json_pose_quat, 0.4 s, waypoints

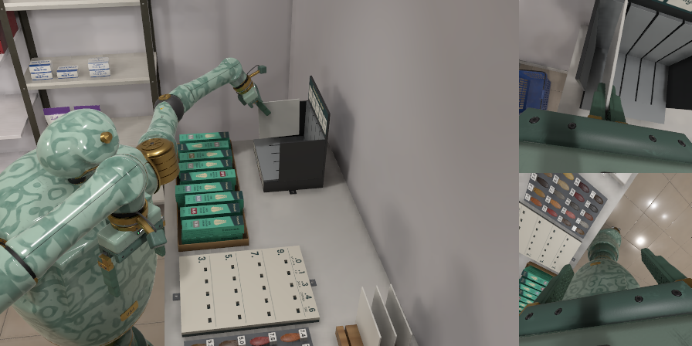R 333 -99 407, 0 0 -100, 0 -100 0, 110. L 6 866 173, 46 39 -80, 66 -75 1, 4. Base. Camera 891 -559 1140, -43 68 -60, 84 54 1
{"right": {"position": [0.333, -0.099, 0.407], "rotation": [0.000, 1.000, 0.000, -0.001], "gripper": 0.110}, "left": {"position": [0.006, 0.866, 0.173], "rotation": [0.108, -0.885, -0.339, -0.301], "gripper": 0.004}, "base": [0.000, 0.000, 0.000]}

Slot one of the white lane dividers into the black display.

{"right": {"position": [0.333, -0.100, 0.407]}, "left": {"position": [0.006, 0.866, 0.170], "gripper": 0.000}}
